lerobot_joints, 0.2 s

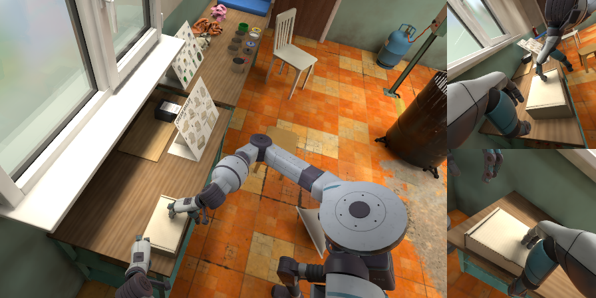R joints 110 35 -71 114 49 -94 70, 738 -25 102, -6 -1 -100, 100 2 -6, 98, tips 21 -2 154, 30 118 155, 6 116 155. L joints 128 58 -89 95 120 -47 -37, 817 206 179, 12 -24 -96, -44 86 -27, 50, tips 21 -23 153, 29 -93 155, 6 -93 154. Torso joints 268. Base. Camera 565 532 1328, 7 -64 -77, -95 -27 13
{"right_j1.pos": 110.5, "right_j2.pos": 34.8, "right_j3.pos": -71.2, "right_j4.pos": 114.5, "right_j5.pos": 48.9, "right_j6.pos": -93.8, "right_j7.pos": 69.9, "right_grip.pos": 83, "right_thumb_x.pos": 20.8, "right_thumb_y.pos": -2.1, "right_thumb_z.pos": 153.5, "right_index_x.pos": 29.8, "right_index_y.pos": 117.8, "right_index_z.pos": 154.7, "right_middle_x.pos": 6.1, "right_middle_y.pos": 115.5, "right_middle_z.pos": 154.6, "left_j1.pos": 128.3, "left_j2.pos": 58.4, "left_j3.pos": -89.0, "left_j4.pos": 94.7, "left_j5.pos": 120.2, "left_j6.pos": -47.0, "left_j7.pos": -37.5, "left_grip.pos": 42, "left_thumb_x.pos": 21.4, "left_thumb_y.pos": -22.8, "left_thumb_z.pos": 153.1, "left_index_x.pos": 29.5, "left_index_y.pos": -92.8, "left_index_z.pos": 154.7, "left_middle_x.pos": 5.7, "left_middle_y.pos": -92.9, "left_middle_z.pos": 154.2, "t1.pos": 267.7, "forward.pos": 0.0, "left.pos": 0.0, "turn_left.pos": 0.0}

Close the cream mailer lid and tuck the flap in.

{"right_j1.pos": 112.1, "right_j2.pos": 34.7, "right_j3.pos": -69.7, "right_j4.pos": 114.6, "right_j5.pos": 51.3, "right_j6.pos": -95.6, "right_j7.pos": 69.4, "right_grip.pos": 72, "right_thumb_x.pos": 21.4, "right_thumb_y.pos": 4.6, "right_thumb_z.pos": 153.5, "right_index_x.pos": 29.8, "right_index_y.pos": 110.0, "right_index_z.pos": 154.7, "right_middle_x.pos": 6.1, "right_middle_y.pos": 107.4, "right_middle_z.pos": 154.6, "left_j1.pos": 128.4, "left_j2.pos": 58.4, "left_j3.pos": -89.0, "left_j4.pos": 94.8, "left_j5.pos": 120.2, "left_j6.pos": -46.9, "left_j7.pos": -37.4, "left_grip.pos": 33, "left_thumb_x.pos": 21.4, "left_thumb_y.pos": -28.7, "left_thumb_z.pos": 153.1, "left_index_x.pos": 29.5, "left_index_y.pos": -87.6, "left_index_z.pos": 154.7, "left_middle_x.pos": 5.7, "left_middle_y.pos": -87.9, "left_middle_z.pos": 154.2, "t1.pos": 267.8, "forward.pos": 0.0, "left.pos": 0.0, "turn_left.pos": 0.0}
